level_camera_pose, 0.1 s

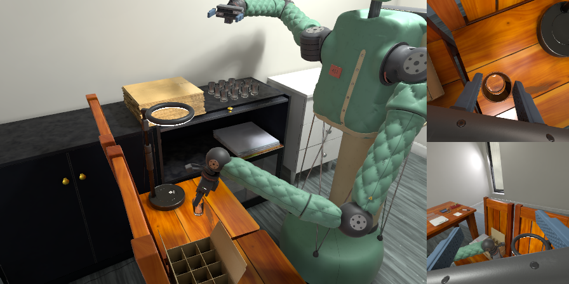R 40 199 1414, -32 7 -94, -94 -10 31, 110. L -64 815 993, -38 92 6, 18 1 98, 47. Camera 1454, 0 49 87, 100 0 0
R510550603468507406406490531110 L484704498462592506518501598047

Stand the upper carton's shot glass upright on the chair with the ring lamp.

L485714506462592509522500597044
